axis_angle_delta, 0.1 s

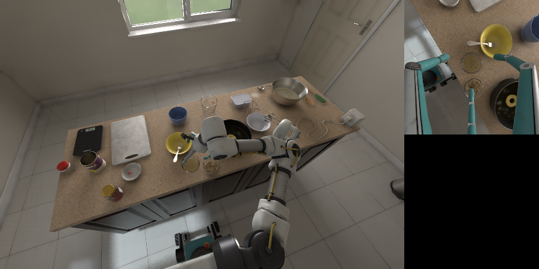R 480 -72 1113, 24 26 -94, 58 -81 -8, 123, tips 0 -69 200, 59 34 199, -59 34 199. Base. Head -15 55. Camera 108 -26 1820, 55 -15 -82, -26 -97 0

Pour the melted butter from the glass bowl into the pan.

position: 0.9 0.5 -3.7; rotation: -0.32 0.51 -0.80 12.5; gripper: 12.4; thumb: 0.0 0.0 0.0; index: 0.0 0.0 0.0; middle: 0.0 0.0 0.0
